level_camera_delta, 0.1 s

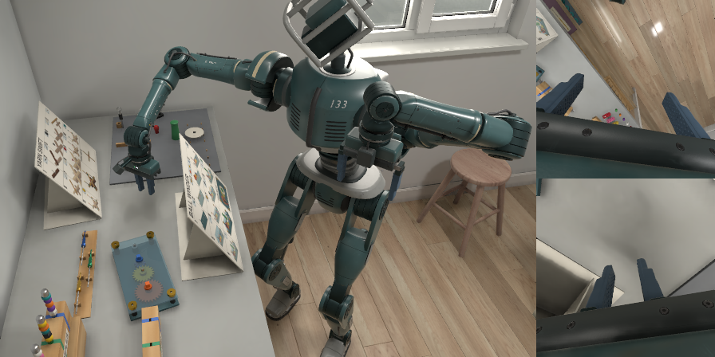R -389 1060 1250, 1 100 0, -89 1 45, 32. L 228 683 832, 0 100 0, 84 0 -54, 110. Base. Camera 1932, 1 63 78, 100 -2 0

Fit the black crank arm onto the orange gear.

R500500500 L500500500 B471468499
